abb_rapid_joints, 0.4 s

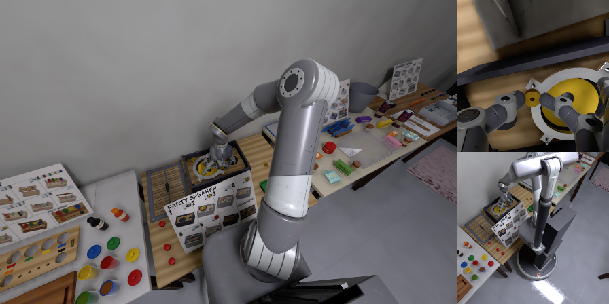R joints 39 38 45 120 -56 46 -53, 521 -6 189, 0 0 -100, 23 97 0, 19, tips 0 -23 175, 30 99 175, 0 19 178, -30 94 176. Torso joints 815. Base. Camera 12 132 940, 61 -21 -77, -32 -95 0
MoveAbsJ [39.0,38.1,45.5,119.8,-55.7,46.4,-53.2], vmax, fine, tool0;
g_MoveTo 18.6;
Set_thumb [0.0,-22.8,175.2];
Set_index [30.3,99.2,175.0];
Set_middle [0.0,19.1,177.5];
Set_ring [-30.3,94.0,176.0];
Set_torso [815.2];
Set_base [0.0,0.0,0.0];

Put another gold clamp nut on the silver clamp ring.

MoveAbsJ [36.9,40.5,42.8,119.6,-57.8,43.7,-50.3], vmax, fine, tool0;
g_MoveTo 4.1;
Set_thumb [0.0,-12.1,171.4];
Set_index [30.3,99.0,175.1];
Set_middle [0.0,2.5,170.7];
Set_ring [-30.3,94.0,175.9];
Set_base [0.1,0.0,0.0];
